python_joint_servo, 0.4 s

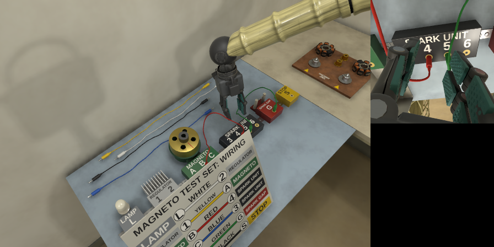R joints 119 50 36 98 -62 -72 -121, 680 -400 913, -31 3 -95, -47 -87 12, 44. Torso joints 691. Camera 371 102 1626, 45 -38 -81, -71 -70 -7
arm.servo_j([2.072, 0.878, 0.625, 1.708, -1.079, -1.261, -2.118])
arm.gripper.move(0.044)
torso.move(0.691)

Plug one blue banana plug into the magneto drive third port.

arm.servo_j([2.118, 0.650, 0.510, 1.636, -1.146, -1.304, -1.544])
torso.move(0.690)
